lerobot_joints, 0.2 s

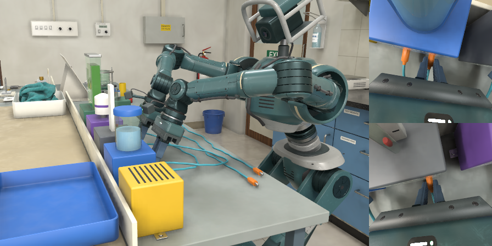R joints 108 16 -110 89 -97 69 -104, 557 -34 54, 42 -2 -91, -1 -100 2, 14. L joints 108 35 -110 99 -100 67 -113, 556 150 53, 42 1 -91, 0 -100 0, 14. Torso joints 248. Base. Camera 821 1032 393, -36 -90 -24, -93 37 1
{"right_j1.pos": 107.8, "right_j2.pos": 15.5, "right_j3.pos": -110.0, "right_j4.pos": 88.6, "right_j5.pos": -97.2, "right_j6.pos": 69.2, "right_j7.pos": -104.1, "right_grip.pos": 13, "left_j1.pos": 108.1, "left_j2.pos": 35.4, "left_j3.pos": -110.4, "left_j4.pos": 99.2, "left_j5.pos": -100.2, "left_j6.pos": 67.4, "left_j7.pos": -113.1, "left_grip.pos": 13, "t1.pos": 248.0, "forward.pos": 0.0, "left.pos": 0.0, "turn_left.pos": 0.0}

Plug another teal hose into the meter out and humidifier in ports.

{"right_j1.pos": 108.0, "right_j2.pos": 15.6, "right_j3.pos": -110.1, "right_j4.pos": 89.0, "right_j5.pos": -97.5, "right_j6.pos": 69.0, "right_j7.pos": -103.8, "right_grip.pos": 0, "left_j1.pos": 108.2, "left_j2.pos": 35.7, "left_j3.pos": -110.4, "left_j4.pos": 99.6, "left_j5.pos": -100.7, "left_j6.pos": 67.2, "left_j7.pos": -112.7, "left_grip.pos": 0, "t1.pos": 248.2, "forward.pos": -0.8, "left.pos": 0.0, "turn_left.pos": 0.0}
